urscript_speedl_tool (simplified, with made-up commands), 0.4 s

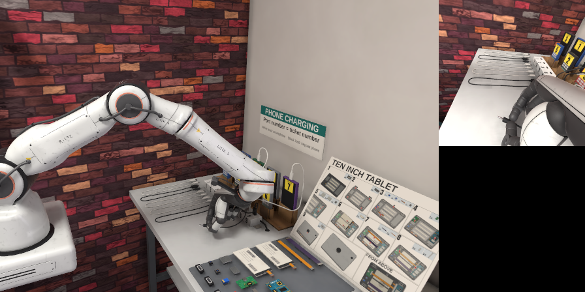R -18 635 1015, -41 91 -7, -12 2 99, 0, tips 25 55 154, 27 78 156, 9 65 88, -14 61 78, -32 60 71. Base. Camera 662, 1 32 95, 100 -3 0

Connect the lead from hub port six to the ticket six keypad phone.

speedl(in_tool([-0.032, 0.034, -0.108, -0.48, -0.61, -0.22]), a=5)
rq_move(254)
set_thumb([0.000, 0.000, 0.000])
set_index([0.001, -0.003, -0.002])
set_middle([0.000, -0.002, 0.002])
set_ring([0.000, -0.001, 0.004])
set_little([0.001, -0.002, 0.002])
set_base([0.000, 0.000, 0.000])
